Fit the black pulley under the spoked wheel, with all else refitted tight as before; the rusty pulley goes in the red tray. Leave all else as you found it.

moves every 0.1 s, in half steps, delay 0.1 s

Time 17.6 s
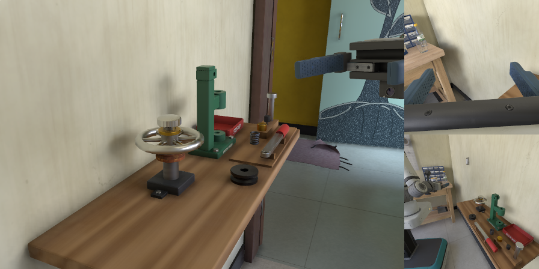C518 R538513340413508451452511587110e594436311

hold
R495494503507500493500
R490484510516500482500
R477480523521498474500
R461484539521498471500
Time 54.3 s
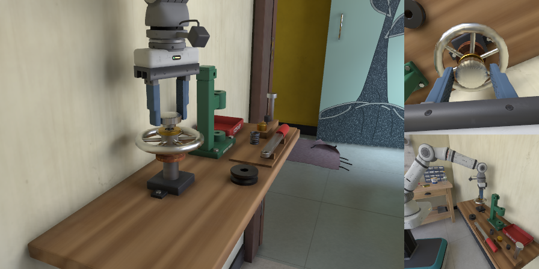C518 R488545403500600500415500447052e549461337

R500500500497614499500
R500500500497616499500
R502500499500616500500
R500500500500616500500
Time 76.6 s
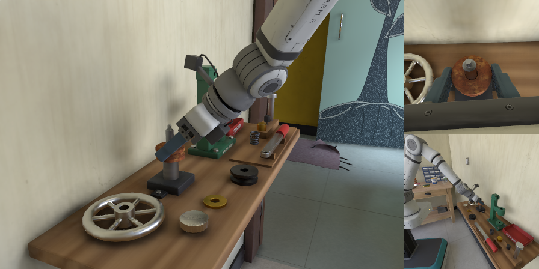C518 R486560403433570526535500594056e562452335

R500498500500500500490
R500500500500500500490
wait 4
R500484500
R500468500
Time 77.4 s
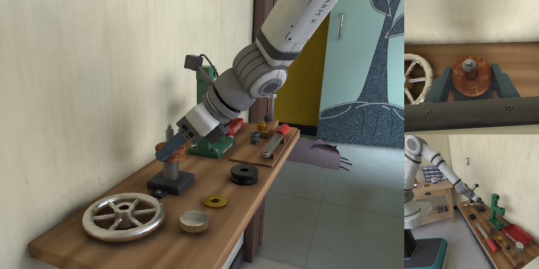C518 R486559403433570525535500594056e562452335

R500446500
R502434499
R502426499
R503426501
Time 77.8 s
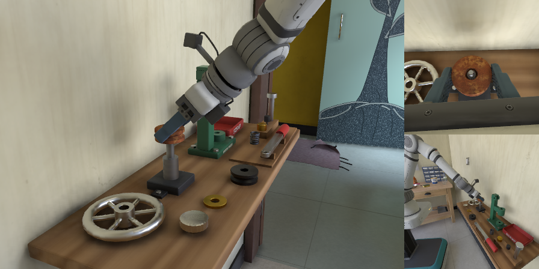C518 R486547403433570526535499594056e566447329

R514438510499502503500
R529454521499504503500
R551470543500506500500
R571482561500506500500
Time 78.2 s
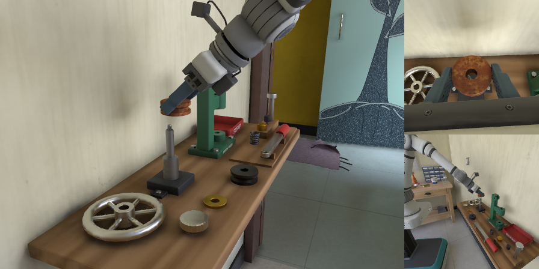C518 R492537408433569527538500593056e571445326

R582496570500506500500
R582506575500506500500
R578510575500506500500
R576514576500506500500
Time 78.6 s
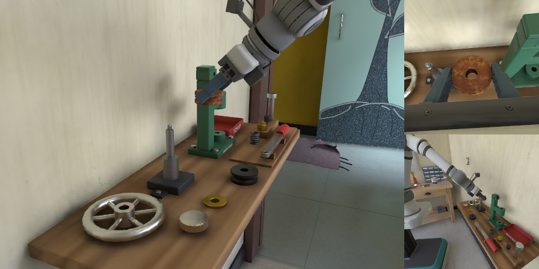C518 R508538423435570530541500591056e577447333

R573518579503506501500
R568518579503506501500
R564520583500506500500
R560522588500506500500
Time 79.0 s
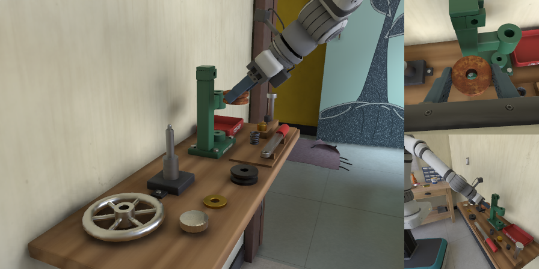C518 R523542440436569532545500589056e581453344

R553526592500506500500
R544526593500506500500
R532526597501506502500
R519526599503506501500
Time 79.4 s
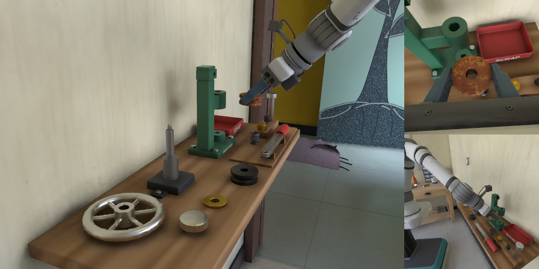C518 R532548460437569535548501587056e583464358

R497526599502506499500
R476524596500506500500
R453524588501506502500
R438528576501506502500
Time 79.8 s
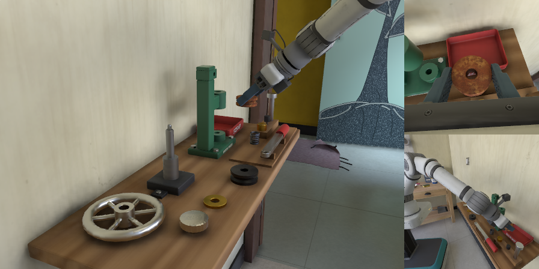C518 R529554480439570537552500585056e580483372

R434536559501506502500
R442546542503506501500
R463544523
R481532508501502502500
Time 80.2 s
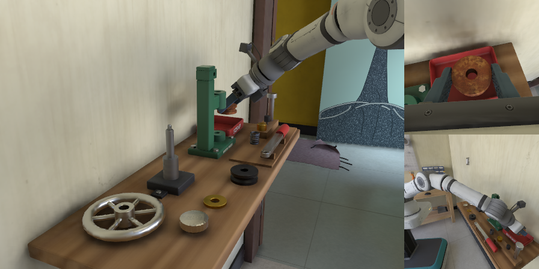C518 R518563490440570540555500584056e573500378

R494516502
hold
hold
hold
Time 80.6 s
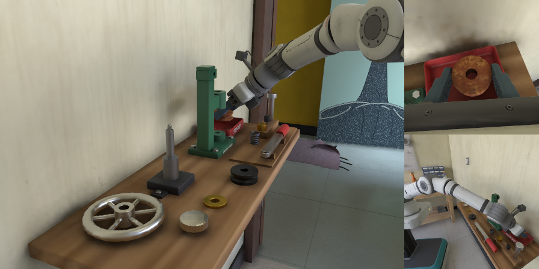C518 R517566490440569540555500583056e573502379

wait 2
R501496497
hold
R499496498
R500496500
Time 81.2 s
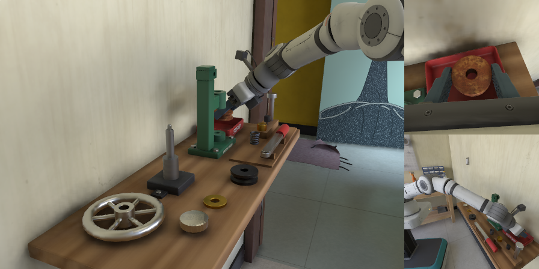C518 R517566490440569540555500583056e573502379

hold
hold
R504518495
R504536492
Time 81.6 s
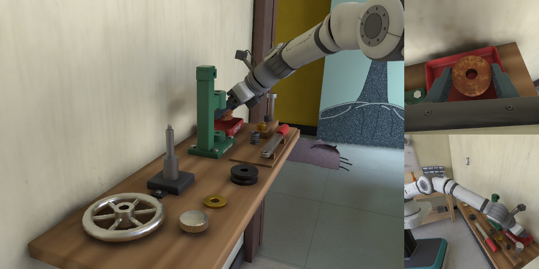C518 R517567490440569540555500583056e573502379

R505540494
R502528496
R502516499
R500510500500500500514
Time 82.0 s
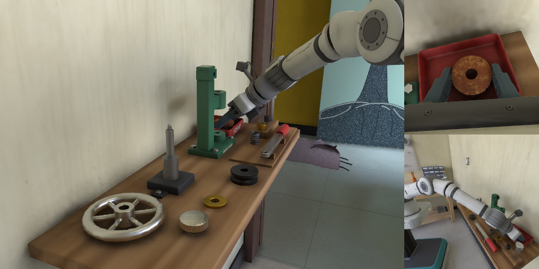C518 R517574489440569540555500583056e573504380

R500504500
hold
hold
hold
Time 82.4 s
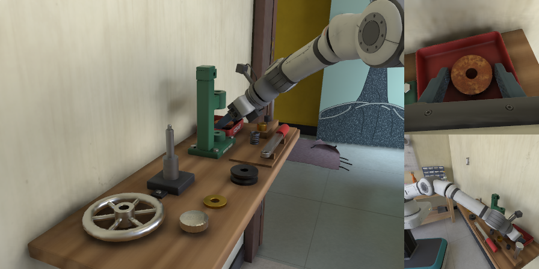C518 R517574489440569540555500583070e573504380

hold
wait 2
R513474491500500500509
R530450480501500502500
R553436461
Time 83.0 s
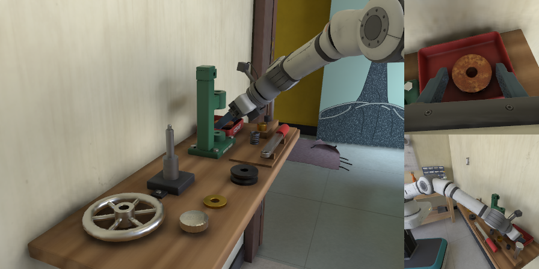C518 R520569487439569540555500583070e575498378

R567444442501500502500
R564458420501500502500
R551470405501500502500
R526480393
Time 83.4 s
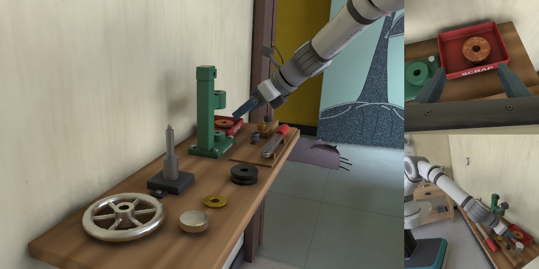C518 R532560472438567541555500583079e582476367

R503484387501500502500
R483488383
R473492385
R467496387500498500500
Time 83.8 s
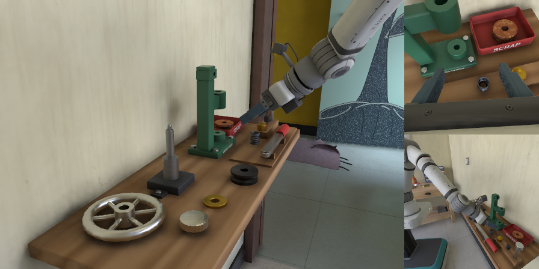C518 R531557448438566542556499583079e582460353

R464498387501498502500
R467502387
R469508388499500503500
R483522393
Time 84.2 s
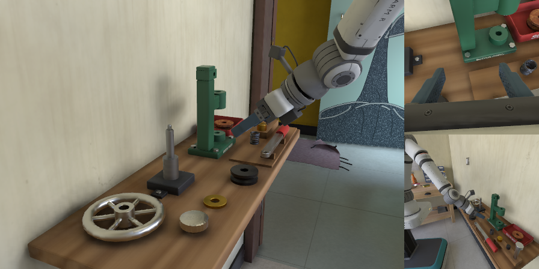C518 R524558424437565542555500583079e579450340

R495534404501500502500
R502538436
R503532469
R503520491
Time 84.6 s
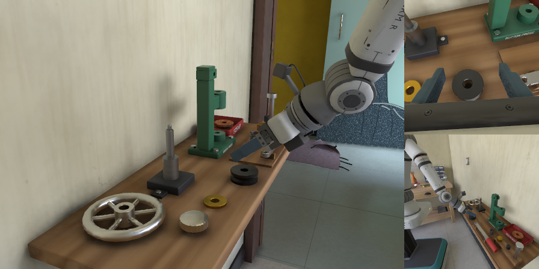C518 R523564410436564543555499583079e578449337

hold
hold
hold
hold
hold
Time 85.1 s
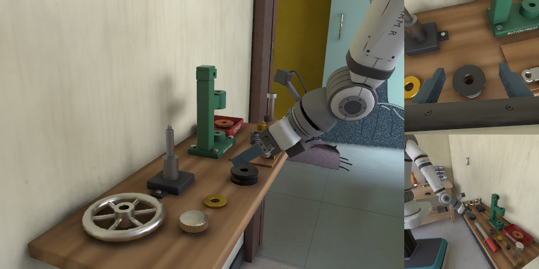C518 R524565410436564542555500583079e578449338

R500500500
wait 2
R493520497500500500489
R489540495
R492544496
R498532497
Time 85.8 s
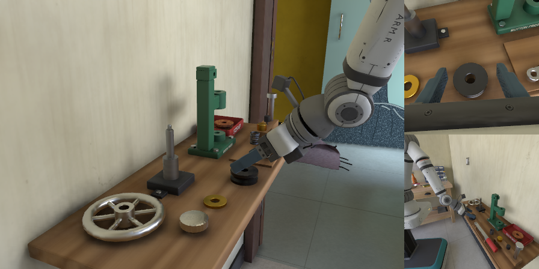C518 R522571409436564542555500584068e575453342

R501518497
R500512500
hold
hold
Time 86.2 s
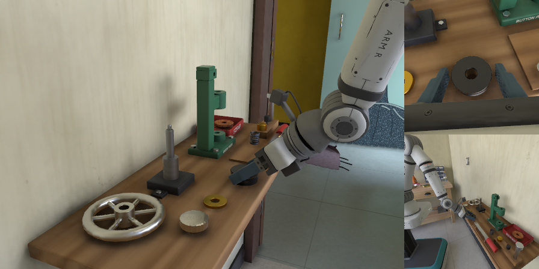C518 R522575409436564542555500583068e574454344

R500500500500500500460
R500500500500500500460
R500500500500500500460
R500500500500500500460
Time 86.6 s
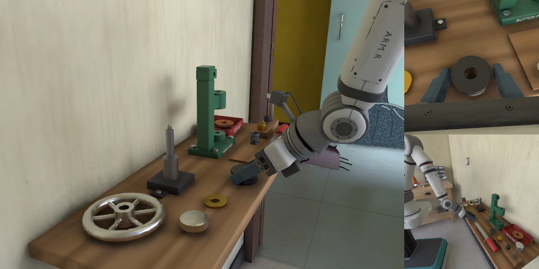C518 R522575409436564542555500584056e574454344

R500500500500500500460
R500500500500500500490
R500500500500500500490
R500500500500500500490
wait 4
R494474499500494500500
R485446496500490500500
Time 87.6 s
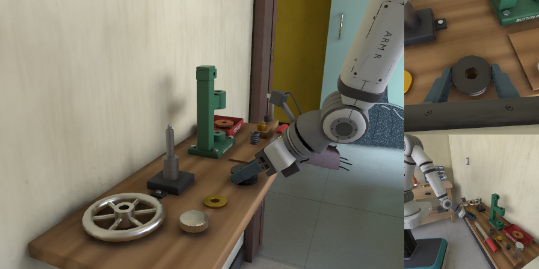C518 R522573409435564541554500584056e575454344

R467418494500488500500
R450408491500488500500
R436408488500488500500
R429412488501488502500
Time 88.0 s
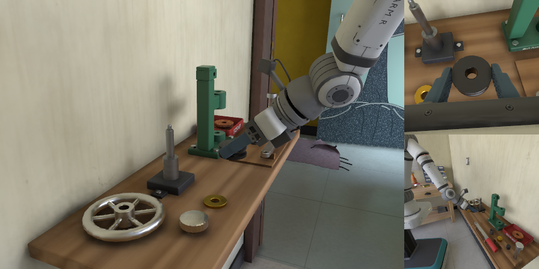C518 R512556407433565536546500589056e576446332

R422420488499488503500
R418428486499488503500
R412446485500488500500
R413466486500488500500
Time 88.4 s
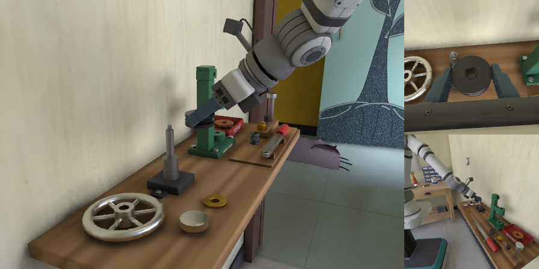C518 R495542404430565530539500592056e573444326

R436492491
R465510495
R488508496
hold
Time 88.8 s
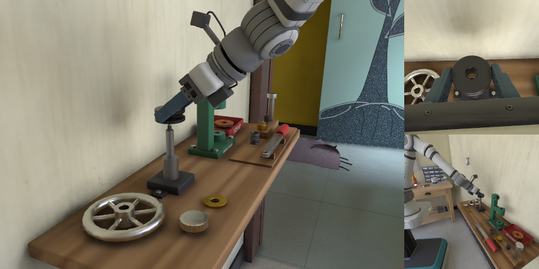C518 R486542403429565527536500593056e568446327

R502500499
hold
R503502501
R503508501
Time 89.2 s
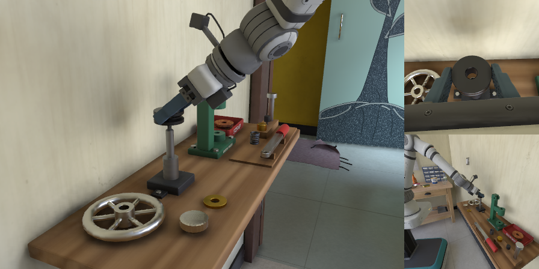C518 R486542403429564527536500593056e568446327

R503518501
R501528502
R500532500
R502542499
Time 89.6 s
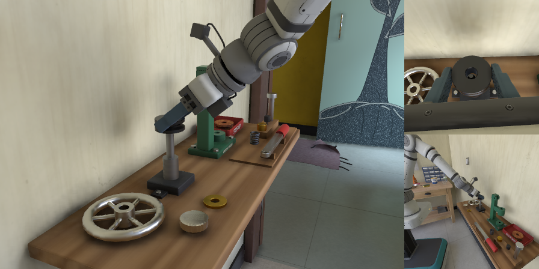C518 R486547403428564527536500593056e567448330

R501560502
R501554502
R503538501
R503524501
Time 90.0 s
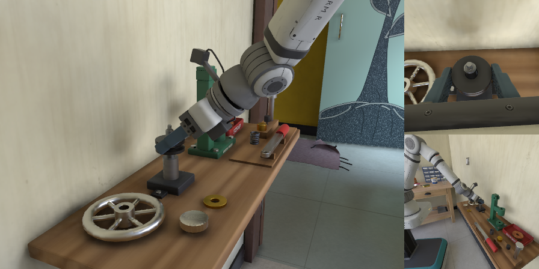C518 R486558403428564527536500593056e563452335

R501514502500500500513
hold
hold
hold
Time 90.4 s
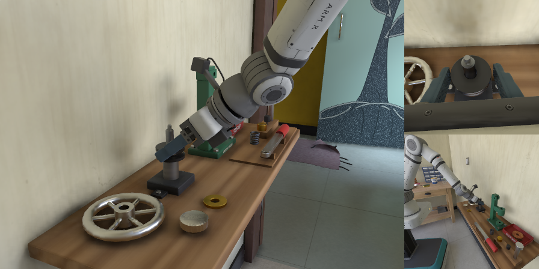C518 R486560403428564527536500593069e562453336

hold
hold
R512480492500496500500
R525462483500490500500
R536454468501488502500
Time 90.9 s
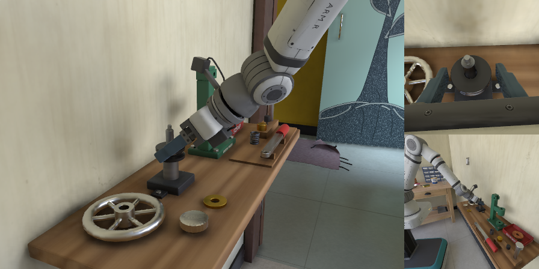C518 R487557402428564526534500594069e565450334

R537466455500490500486
R528486442500490500500
R513506433500490500500
R485524428500488500500
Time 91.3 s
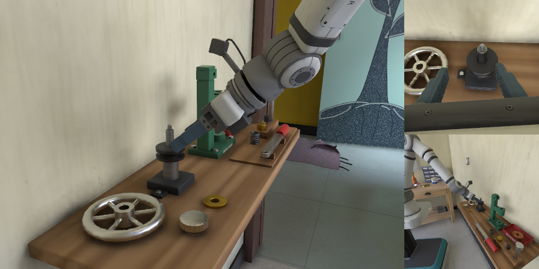C518 R494552392426564520526500596063e570445327

R459532426500488500500
R438532431500490500500
R428528437500490500500
R425528447500488500500
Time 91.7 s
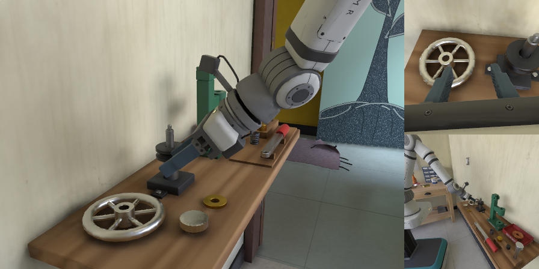C518 R485558377425564515519500598055e563447325

R429528459500490500500
R447524476
R469518490500498500500
R489508498
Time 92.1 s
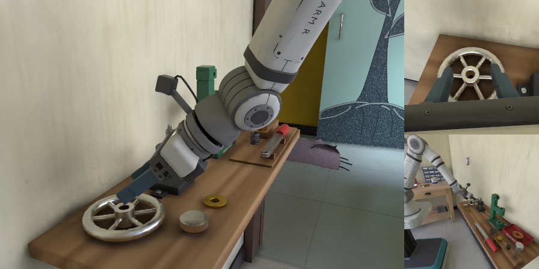C518 R472564370424564511513499599055e555451326

R497502499
hold
hold
R497514502500500500489
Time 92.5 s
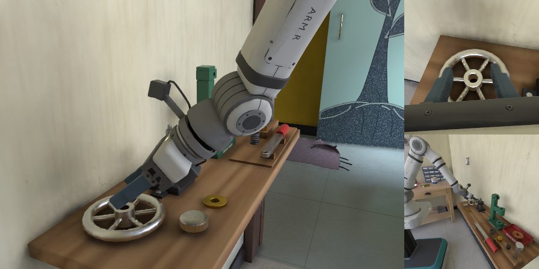C518 R471564370424564510513500599055e554451326

R492528503
R494530502
R497520499
R502512499
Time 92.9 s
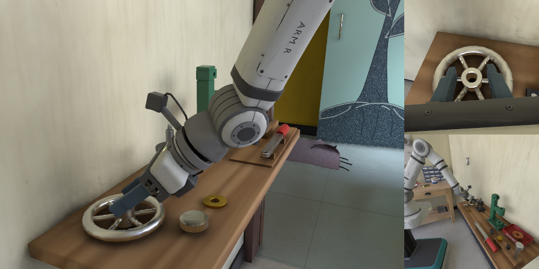C518 R470569370424564510513500599044e551454329

R500508500
hold
hold
R502500499500500500460
R500500500500500500460
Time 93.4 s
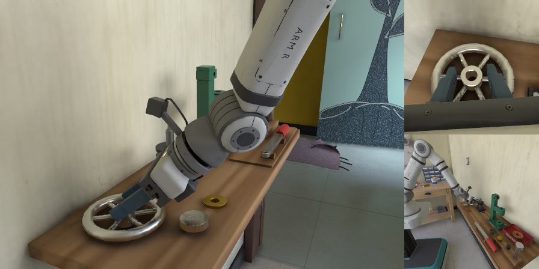C518 R470571370424564510513500599044e551455329

R500500500500500500460
R500500500500500500465
hold
hold
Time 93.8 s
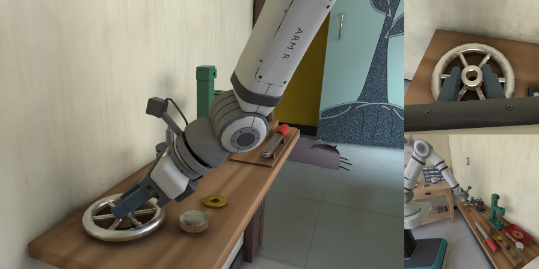C518 R470571370424564510513500599032e551455329

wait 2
R502470503500502500500
R505438507500506500500
R507404517499508503500
R516390528499510503500
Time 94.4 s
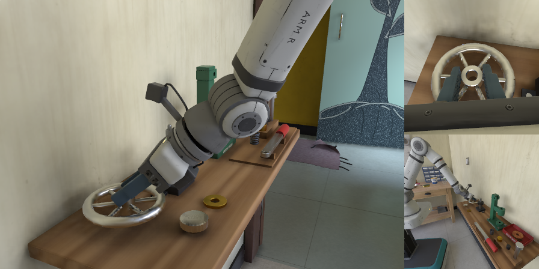C518 R471561372425565513517500599032e556450324

R523390547501510502500
R532398561501508502500
R536416575500508500500
R541434586500510500500
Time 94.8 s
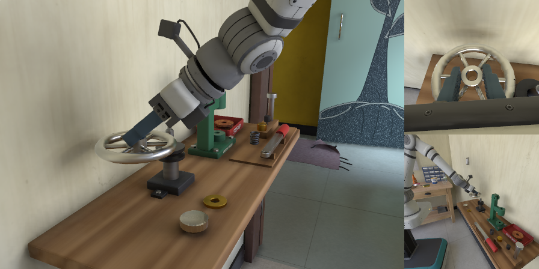C518 R477541384426565517523500597032e567443320

R546458592501510502500
R546482589501508502500
R532504565501506502500
R516512535
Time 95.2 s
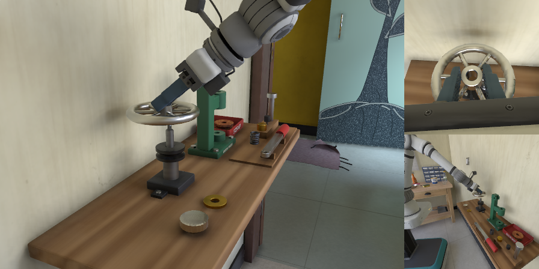C518 R485536401427565522528500596032e570445325

R507510510
R504502502
hold
hold
hold
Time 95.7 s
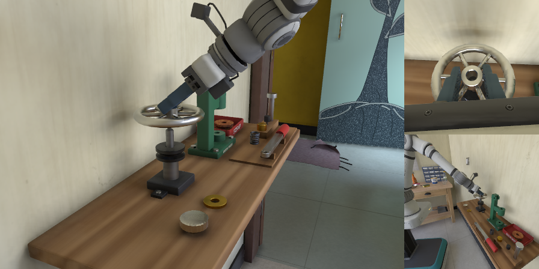C518 R486538403427564522529500596032e570445327

R502506499
R502514499
R502520499
R502520499
R502528499
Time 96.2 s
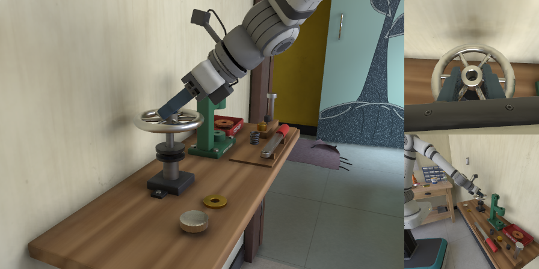C518 R486542403427564522529500596032e568447329

R502532499
R502530499
R502522499
R502512499
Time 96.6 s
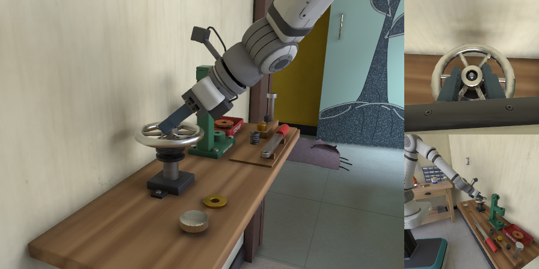C518 R486549403427564522529500596032e566449332

R500508500500500500514
hold
hold
R502502499
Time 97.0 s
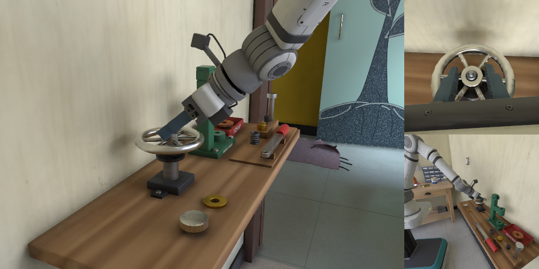C518 R486550403427564522529499596046e566450333

hold
hold
hold
R515484490500502500519
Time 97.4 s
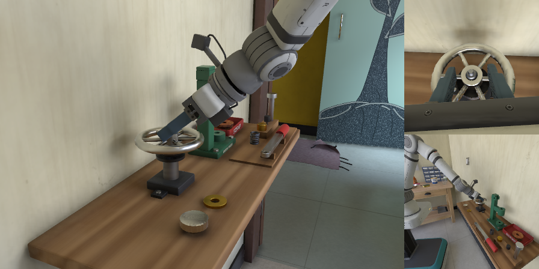C518 R486550403427564522529500596046e566450333

R531470479500504500500
R551466461500504500500
R562476446499504498500
R566498441499504498500
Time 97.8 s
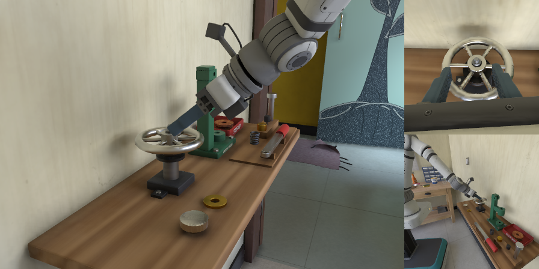C518 R495545395428565524531500595065e573443324

R562522446499506498500
R548554460
R534574472499504498500
R520588484499504498500
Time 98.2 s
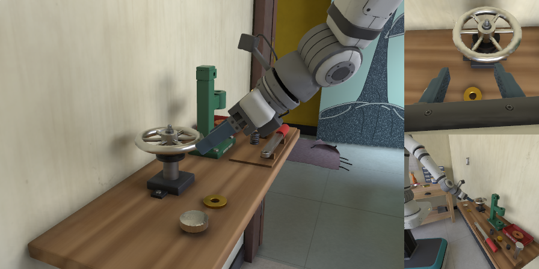C518 R506554386429565526535500594065e576442322

R510588490499504498500
R505572497
R503548498502502499500
R502522499
